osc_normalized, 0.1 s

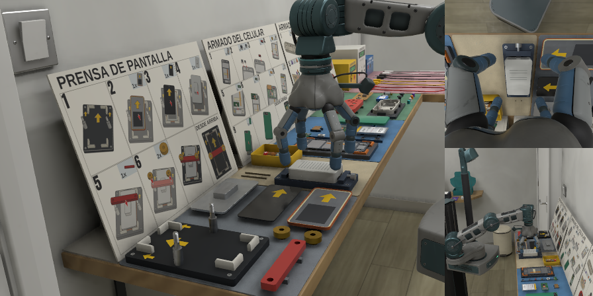R 404 127 68, 0 0 -100, 37 93 0, 121, tips 0 -71 157, 69 0 158, 0 69 158, -69 0 158. Camera -220 836 379, 76 -58 -30, -62 -78 -8

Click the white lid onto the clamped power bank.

[-0.094, -0.032, 0.086, 0.000, 0.000, 0.000, -1.00, 0.000, -0.013, 0.002, 0.013, 0.000, 0.001, 0.000, 0.013, 0.001, -0.013, 0.000, 0.001]
